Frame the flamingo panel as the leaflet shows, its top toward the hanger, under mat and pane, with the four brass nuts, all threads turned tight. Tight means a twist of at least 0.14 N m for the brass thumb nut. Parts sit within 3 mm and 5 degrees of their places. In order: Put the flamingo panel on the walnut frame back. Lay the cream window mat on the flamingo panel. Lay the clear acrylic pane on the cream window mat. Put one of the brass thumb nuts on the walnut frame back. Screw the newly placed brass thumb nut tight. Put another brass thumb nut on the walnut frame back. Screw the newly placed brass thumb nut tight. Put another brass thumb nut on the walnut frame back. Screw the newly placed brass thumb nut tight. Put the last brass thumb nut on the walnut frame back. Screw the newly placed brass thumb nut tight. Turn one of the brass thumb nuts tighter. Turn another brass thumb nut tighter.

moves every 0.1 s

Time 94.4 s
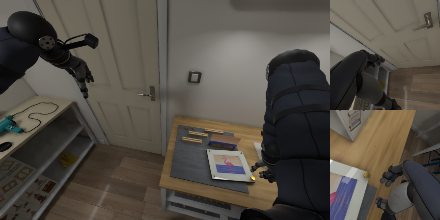C542 R615660313471596506590529467030t515524624i524570625m506569625r490541565l478539560e579533326 L426561353500600500529500404096t515512623i521394624m504394625r487393622l472396602e385549276

L500499500
hold
hold
hold
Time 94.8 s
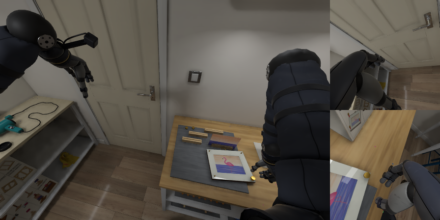C542 R615659313471596506590529467030t515524624i524570625m506569625r490541565l478539560e579532325 L426561353500600500529500404096t515512623i521394624m504394625r487393622l472396602e385549276

R499500500500499501500
R497501500499498502500
R495502499498496503500
R492503498496493505500
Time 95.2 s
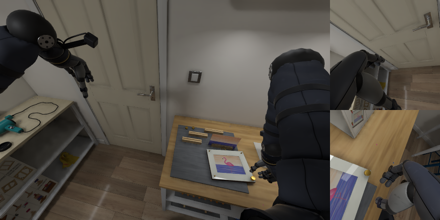C542 R613660313468595502590532470030t515524624i524570625m506569625r490541565l478539560e580532325 L426561353500600500529500404096t515512623i521394624m504394625r487393622l472396602e385549276

R489504498495491507500
R487504498495489508500
R486505498495487509500
R483504499494484511500
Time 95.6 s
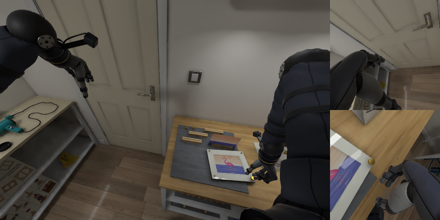C542 R607662312457589488590541483030t515524624i524570625m506569625r490541565l478539560e585531322 L426561353500600500529500404096t515512623i521394624m504394625r487393622l472396602e385549276

R482503499494481513500e518499491
R480502499495479515500
R480501500496477516500
R480499500496475516500e524501485 L500500500
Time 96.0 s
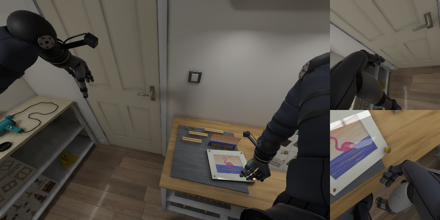C542 R598662311446577465580560508030t515524624i524570625m506569625r490541565l478539560e595531317 L426561353500600500529500404096t515512623i521394624m504394625r487393622l472396602e385549276

R481497501497473517500e523502485
R482495503498471518500e525504483
R484493504500469519500e527505480
R487492504502467519500e526506479
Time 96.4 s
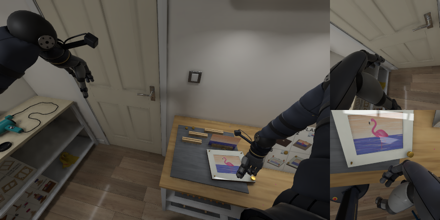C542 R591659311449561440550578537030t515524624i524570625m506569625r490541565l478539560e605533310 L426561353500600500529500404096t515512623i521394624m504394625r487393622l472396602e385549276

R491490505504466519500e526508478
R495489506506465519500
R498489507507464518500
R502488508508464518500
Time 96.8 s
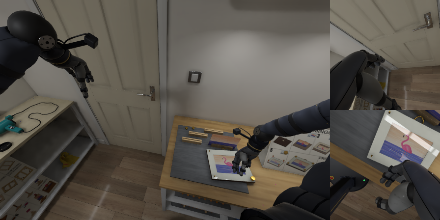C542 R590654313471556423502581558030t515524624i524570625m506569625r490541565l478539560e616537300 L426561354500600500529500404096t515512623i521394624m504394625r487393622l472396602e385549276

R506488509509464517500
R510489509511464516500
R514489509512465515500e519520473
R517490509512465515500e518526473
